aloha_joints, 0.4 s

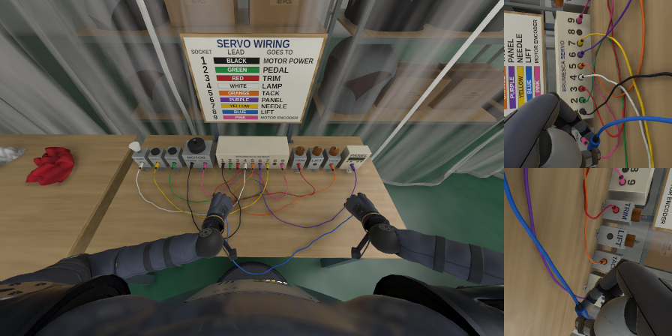R joints -6 79 -50 126 -24 -57 38, 377 -416 90, 36 -69 -62, 81 56 -15, 3, tips 14 33 124, 16 57 126, 7 45 64, -10 42 58, -22 41 52. L joints 15 38 -74 126 -33 -83 26, 387 137 89, 48 52 -71, -77 64 -5, 2, tips 14 -34 125, 16 -58 126, 6 -44 66, -10 -42 59, -22 -41 53. Torso joints 797. Base. Head 0 54. Camera 123 0 699, 58 0 -81, 0 -100 0
[0.260, 0.663, -1.298, 2.205, -0.575, -1.445, 0.448, 0.02, 0.014, -0.034, 0.125, 0.016, -0.058, 0.126, 0.006, -0.044, 0.066, -0.010, -0.042, 0.059, -0.022, -0.041, 0.053, -0.098, 1.387, -0.868, 2.198, -0.414, -0.996, 0.664, 0.03, 0.014, 0.033, 0.124, 0.016, 0.057, 0.126, 0.007, 0.045, 0.064, -0.010, 0.042, 0.058, -0.022, 0.041, 0.052, 0.797, 0.000, 0.000, 0.000, 0.000, 0.950]

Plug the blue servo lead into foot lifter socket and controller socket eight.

[0.433, 0.531, -1.340, 2.053, -0.406, -1.231, 0.290, 0.00, 0.016, -0.047, 0.120, 0.018, -0.044, 0.121, 0.006, -0.045, 0.063, -0.010, -0.043, 0.056, -0.022, -0.041, 0.051, 0.091, 1.303, -0.893, 2.124, -0.185, -0.786, 0.217, 0.00, 0.015, 0.045, 0.120, 0.018, 0.046, 0.122, 0.007, 0.045, 0.064, -0.010, 0.043, 0.056, -0.022, 0.042, 0.051, 0.798, 0.000, 0.000, 0.000, 0.000, 0.950]
